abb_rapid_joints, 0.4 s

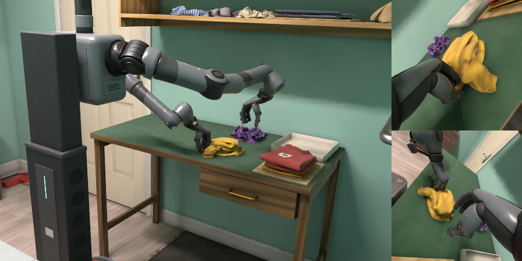R joints 41 59 -23 58 99 -87 -80, 599 -445 171, 1 0 -100, 25 97 0, 49, tips 17 14 124, 27 80 125, 6 80 125, -16 80 121. L joints 71 -5 -104 59 33 -52 94, 526 -238 21, 2 0 -100, -95 31 -2, 16, tips 17 -32 123, 25 -65 124, 6 -64 125, -14 -62 121. Torso joints 731. Base. Camera -965 -1155 637, 81 52 -29, 55 -84 3
T_ROB_R: MoveAbsJ [41.0,58.7,-22.7,57.9,99.2,-87.4,-80.2], vmax, fine, tool0;
T_ROB_R: g_MoveTo 49.1;
T_ROB_R: Set_thumb [16.7,14.0,123.8];
T_ROB_R: Set_index [26.5,79.5,124.9];
T_ROB_R: Set_middle [5.6,79.7,125.1];
T_ROB_R: Set_ring [-15.5,80.0,121.0];
T_ROB_L: MoveAbsJ [70.7,-5.3,-104.3,59.0,33.2,-51.7,94.1], vmax, fine, tool0;
T_ROB_L: g_MoveTo 16.0;
T_ROB_L: Set_thumb [17.1,-32.3,122.8];
T_ROB_L: Set_index [25.2,-65.1,124.4];
T_ROB_L: Set_middle [5.6,-64.4,124.7];
T_ROB_L: Set_ring [-14.0,-62.4,121.0];
Set_torso [731.4];
Set_base [0.0,0.0,0.0];

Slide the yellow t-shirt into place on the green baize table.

T_ROB_R: MoveAbsJ [41.2,58.5,-22.8,57.3,99.1,-87.4,-80.5], vmax, fine, tool0;
T_ROB_R: g_MoveTo 49.4;
T_ROB_R: Set_thumb [16.8,13.8,123.8];
T_ROB_R: Set_index [26.1,79.8,124.9];
T_ROB_R: Set_middle [5.6,79.8,125.0];
T_ROB_R: Set_ring [-15.1,79.8,121.0];
T_ROB_L: MoveAbsJ [70.4,-5.7,-104.5,58.3,33.8,-51.4,93.5], vmax, fine, tool0;
T_ROB_L: g_MoveTo 5.4;
T_ROB_L: Set_thumb [17.7,-41.5,120.4];
T_ROB_L: Set_index [24.9,-58.4,122.9];
T_ROB_L: Set_middle [5.6,-60.5,123.0];
T_ROB_L: Set_ring [-13.9,-58.4,121.0];
Set_base [0.0,0.1,0.0];
